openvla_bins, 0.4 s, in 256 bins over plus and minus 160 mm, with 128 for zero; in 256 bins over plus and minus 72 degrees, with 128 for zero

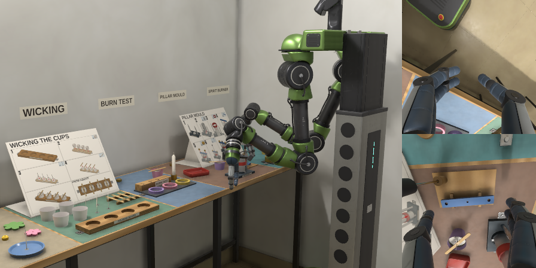R 207 97 2456, 1 98 18, 79 11 -61, 126, tips 0 -75 146, 12 74 146, -12 74 147. L 128 204 1907, 0 98 19, -19 19 -96, 33, tips 0 25 146, 12 -25 147, -12 -24 147. Base. Camera 1426, 0 -98 -19

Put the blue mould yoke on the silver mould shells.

128 129 129 128 128 128 255 128 128 128 128 128 128 128 128 128 128 128 128 128 128 128 66 128 128 128 128 128 128 128 128 128 128 128 128
